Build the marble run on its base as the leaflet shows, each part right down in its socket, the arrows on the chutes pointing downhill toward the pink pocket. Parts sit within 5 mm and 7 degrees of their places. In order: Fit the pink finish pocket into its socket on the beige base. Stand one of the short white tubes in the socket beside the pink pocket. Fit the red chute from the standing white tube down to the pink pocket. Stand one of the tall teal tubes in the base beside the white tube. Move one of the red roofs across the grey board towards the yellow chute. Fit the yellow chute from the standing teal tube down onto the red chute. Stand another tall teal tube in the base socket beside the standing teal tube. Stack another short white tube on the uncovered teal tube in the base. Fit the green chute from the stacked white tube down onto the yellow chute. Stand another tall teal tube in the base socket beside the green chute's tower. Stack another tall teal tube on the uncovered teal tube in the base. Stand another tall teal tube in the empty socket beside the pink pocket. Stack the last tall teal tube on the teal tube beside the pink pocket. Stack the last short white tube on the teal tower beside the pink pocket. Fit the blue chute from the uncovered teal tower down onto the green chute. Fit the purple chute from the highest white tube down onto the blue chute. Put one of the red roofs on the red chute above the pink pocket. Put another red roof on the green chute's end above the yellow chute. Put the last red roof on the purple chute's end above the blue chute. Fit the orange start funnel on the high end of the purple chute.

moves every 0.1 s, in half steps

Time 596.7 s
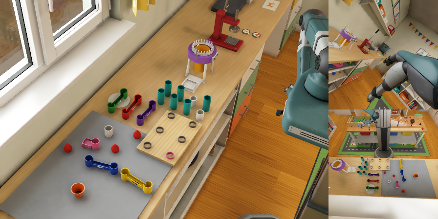C544 R653825599501588547511454588096t515488623i521606624m504606625e658729612

Rt500501500i500499500m500499500
R495496506498498500500t500512501i500488501m500488500
R489488515496494500500t500511501i500490501
R477476528494488497500t500508501m500490500
R466466543490484497500t500503500i500497500m500496500
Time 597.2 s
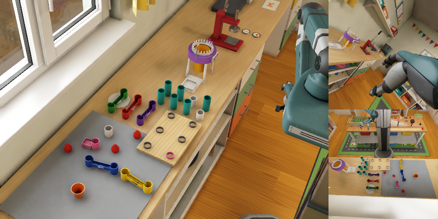C544 R649821603500590544505456590081t515499624i521595625m504595625e655722613

R451456554486478495500t500507501i500495501
R438448561482474494500t500501500i500499500
R428444562483472492500
R422442559483472492500
R419444555485474493500t500499500
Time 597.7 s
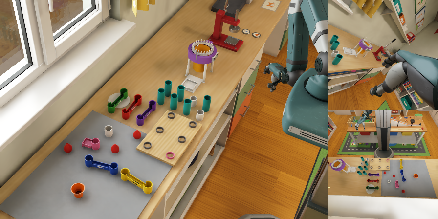C544 R632808618497596529481471594078t515500625i521594625m504594625e639686607

R415446551485474493500
R411446546485474491500
R410446540485474491500
R407448534485474491500
R403450529487474491500
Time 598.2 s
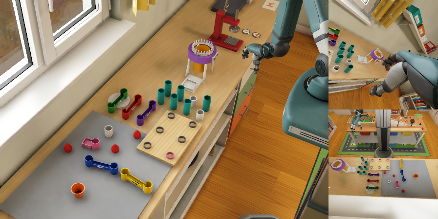C544 R609794629500599516458485589078t515500625i521594625m504594625e629660589

R401450525487474491500
R400452523487476491500
R398452517487476491500
R397452511489476489500
R395452507489476489500
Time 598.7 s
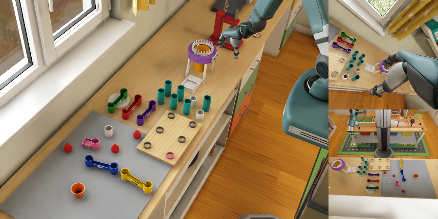C544 R586783634506600507440498580078t515500625i521594625m504594625e622651577

R395454503489476489500
R396456497491476489500
R396456493491478489500
R395456486491478489500
R395456484491478489500
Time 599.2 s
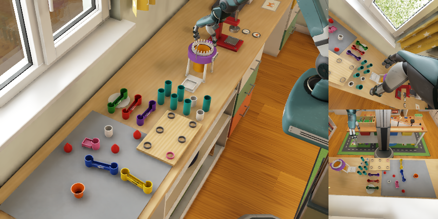C544 R557770632517599500423513563078t515500625i521594625m504594625e615651571

R397458481491478489500
R398458475493478489500
R398458471493478489500
R399460467493478489500
R401462465493478489500
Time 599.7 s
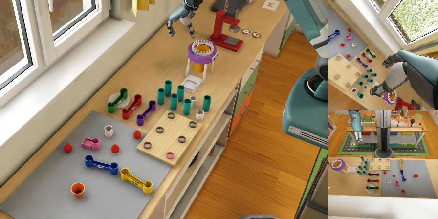C544 R531758626528596497414526544078t515500625i521594625m504594625e604656568

R403460461495480490500
R411462460495482491500
R419466461495482491500
R439474468497486494500
R456484478498490496500
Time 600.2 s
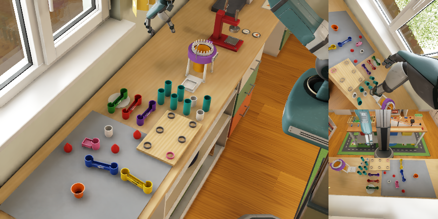C544 R511750617536593498411535530078t515500625i521594625m504594625e592667566

R475490486498494498500
R489494493
R494496497
hold
hold
hold
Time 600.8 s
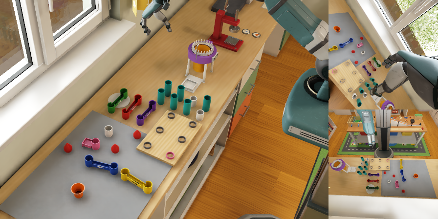C544 R509749615536593498411536528078t515500625i521594625m504594625e590669566

hold
B501500501
B504500508
B510500521
R498502498 B518501536
B525501549
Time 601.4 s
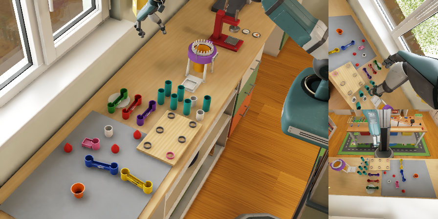C544 R501749608536593500409535523078t515500625i521594625m504594625e584669563

R494502497 B531502559
B535502567
R498500498 B538502573
B540503576
B540503577
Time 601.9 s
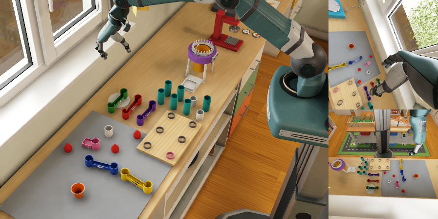C544 R467749571535593509406535500078t515500625i521594625m504594625e559669549

B539503574
B536502568
B532502561
B526502551
B520501539
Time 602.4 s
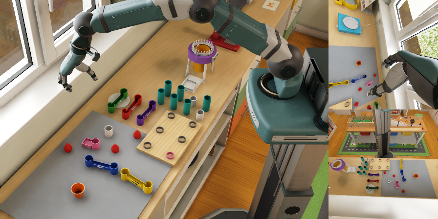C544 R443749529532593517409536477078t515500625i521594625m504594625e538669529

R502498502 B513501524
B506501511
R503498506
hold
hold
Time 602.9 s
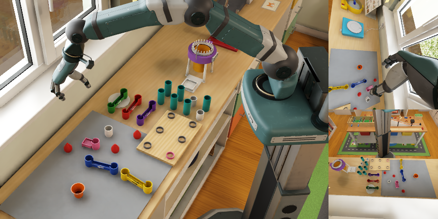C544 R440749521531593519410535474078t515500625i521594625m504594625e535669525

hold
hold
hold
hold
B500500500
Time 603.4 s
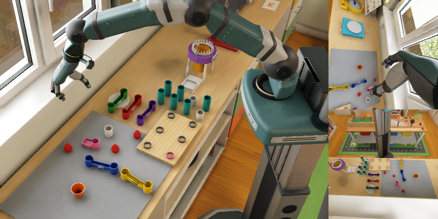C544 R440749521531593519410535473078t515500625i521594625m504594625e535669525

R500506500
R500512500e500512500
R500520500e500522500
R500524500e500528500
R500530500e500532500
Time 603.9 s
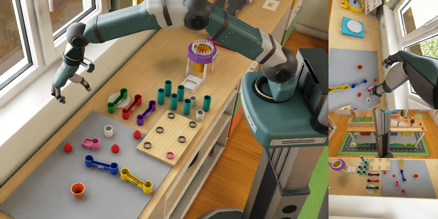C544 R440753521531593519410535473078t515500625i521594625m504594625e535673525

R500538500e500538500
R500544500e500542500
R500550500e498544500
R500550500e498544500
R500546500e500542500
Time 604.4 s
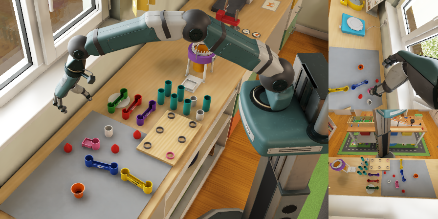C544 R440765521531593519410536473078t515500625i521594625m504594625e535684525

R500540500e500542500
R500542500e500542500
R500540500e500540500
R500540500e500540500
R500538500e500540500
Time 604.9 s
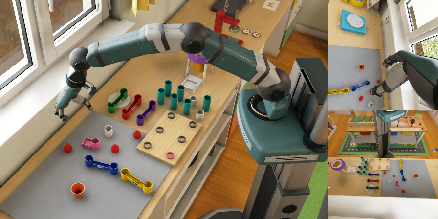C544 R440776521531593519410535473078t515500625i521594625m504594625e535695525

R500538500e500540500
R500540502e500540500
R500542502e500540500
R500540500e500540500
R500540500e500540500
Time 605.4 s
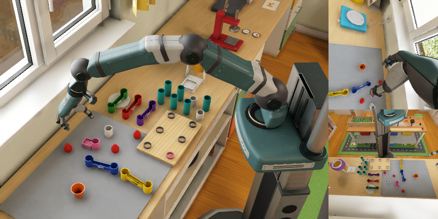C544 R440786521531593519410535473078t515500625i521594625m504594625e534705525

R500540500e500540500
R500536500e502538500
R500536500e502538500
R500538500e500540500
R502542500e500542500
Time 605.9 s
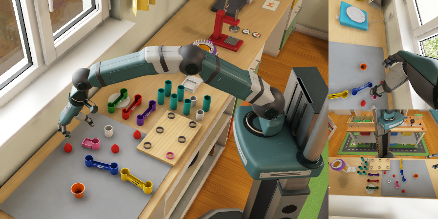C544 R440795521531593519410535473078t515500625i521594625m504594625e534716525

R500544500e500544500
R500542500e500544500
R500546500e500544500
R500544500e500542500
R500542500e500542500
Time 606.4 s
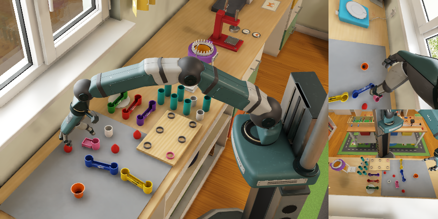C544 R440807521531593519410535473078t515500625i521594625m504594625e534727525

R500538500e500540500
R500538500e500540500
R500538500e500540500
R500542500e500542500
R500544500e500542500
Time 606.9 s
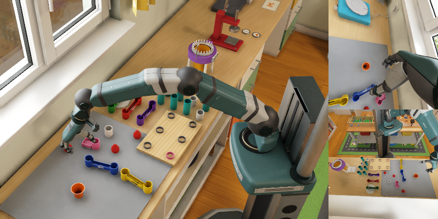C544 R440819521531593519410535473078t515500625i521594625m504594625e535738525

R500540500e500540500
R500540500e500540500
R500538500e500540500
R500540502e500540500
R500538502e500538500
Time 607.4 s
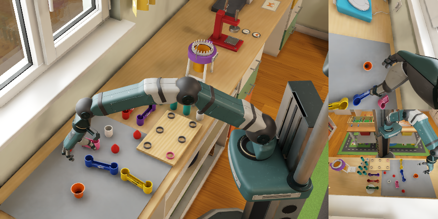C544 R440829521531593519410535473078t515500625i521594625m504594625e534749525

R500536500e500538500
R502540500e500540500
R500540500e500542500
R500542500e500542500
R500542500e500542500
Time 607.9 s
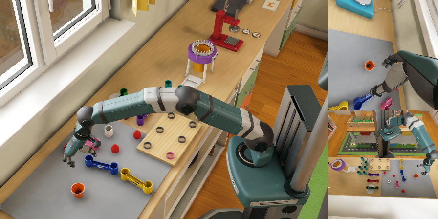C544 R440839521531593519410535473078t515500625i521594625m504594625e535759525

R500538500e500540500
R500532500e502538500
R500526500e502534500
R500518500e502524500
R500510500e500512500
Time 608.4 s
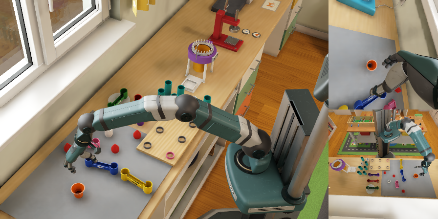C544 R440848521531593519410535473078t515500625i521594625m504594625e535768525

hold
hold
hold
R501504508498506500500
R500506518496514498500
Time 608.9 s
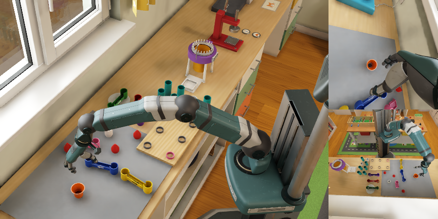C544 R440849522532593517410535476078t515500625i521594625m504594625e535769525

R499508530494526495500
R498512540492534495500
R499514550491544493500
R499514560491550493500
R500516562489554493500
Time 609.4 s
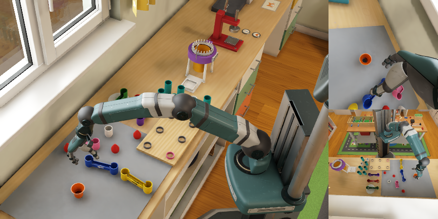C544 R440852533540592496409540507078t515500625i521594625m504594625e533772531

R500514564491554493500
R502514562491554493500
R502516562491552493500
R502516564491552493500
R502516564493554493500
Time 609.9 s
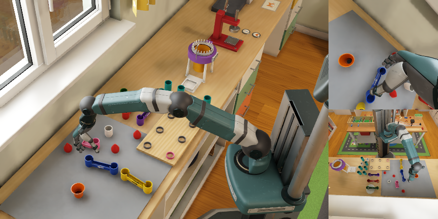C544 R441855548537588469425548545078t515500625i521594625m504594625e531777539

R502516562492554495500
R504516563492554495500
R504514563493554493500
R504516563493554493500
R505516561495554493500
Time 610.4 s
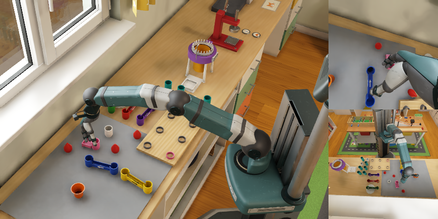C544 R441859564521583449458555572078t515500625i521594625m504594625e530784548

R505516561495554493500
R505516561495554493500
R507518561495552493500
R505514555497548494500
R504512547497542494500
